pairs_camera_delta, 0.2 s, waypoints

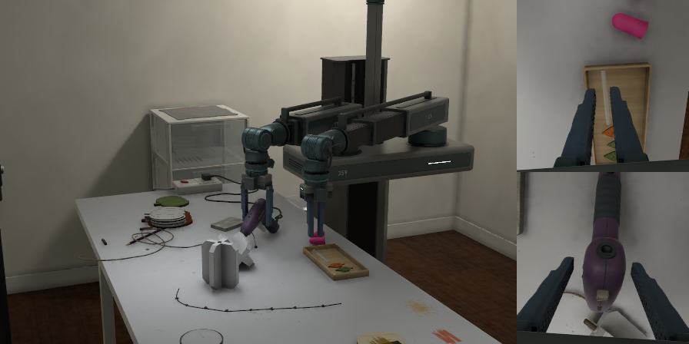R -4 138 2040, 0 97 25, 84 13 -53, 70. L 157 165 1929, 1 97 25, 94 -9 33, 17. Camera 1446, -1 -97 -25

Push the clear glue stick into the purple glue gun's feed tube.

R: position x=+0 y=+0 z=+0 grip=-40 | L: position x=+0 y=+0 z=+0 rotation rx=-0.4 ry=-0.5 rz=-0.2
